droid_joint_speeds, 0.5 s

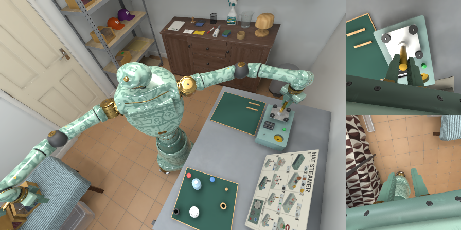R joints 114 63 -95 41 -140 130 -35, 461 -644 277, 0 -1 -100, -57 -82 0, 32. L joints 66 96 -60 49 129 -113 -80, 237 781 192, 0 0 -100, 95 31 0, 17. Torso joints 370. Base. Camera 721 163 1072, -58 -5 -81, 18 96 -19

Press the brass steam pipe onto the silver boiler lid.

[0.00, 0.00, 0.00, 0.00, 0.00, 0.00, 0.00, 0.71, -0.02, 0.00, -0.05, 0.00, 0.01, 0.08, -0.04, 0.92, 0.000, 0.000, 0.000, 0.000]
